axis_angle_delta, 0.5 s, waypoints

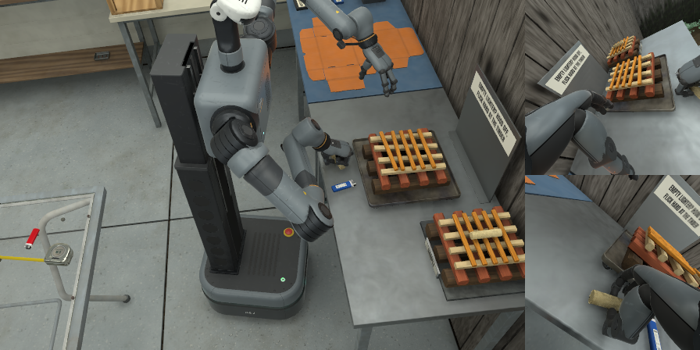R 350 58 826, 1 0 -100, 97 22 1, 9, tips 18 28 107, 25 62 108, 6 44 67, -13 40 61. L 462 269 1004, 0 0 -100, -77 64 0, 96, tips 17 13 122, 29 -106 123, 6 -107 124, -13 -40 66. Base. Camera 350 -1026 2100, -15 61 -77, 99 14 -9

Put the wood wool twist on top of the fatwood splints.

right position: 1.5 -0.7 6.3; rotation: 0.01 0.00 1.00 10.5; gripper: 0.6; thumb: 0.0 0.2 0.0; index: 0.0 -0.2 0.0; middle: 0.0 0.0 0.0; ring: 0.0 0.1 -0.2
left position: 0.0 0.0 0.0; thumb: 0.0 0.0 0.0; index: 0.0 0.1 0.0; middle: 0.0 -0.1 0.0; ring: 0.0 0.0 0.0
base: 0.0 0.0 0.0
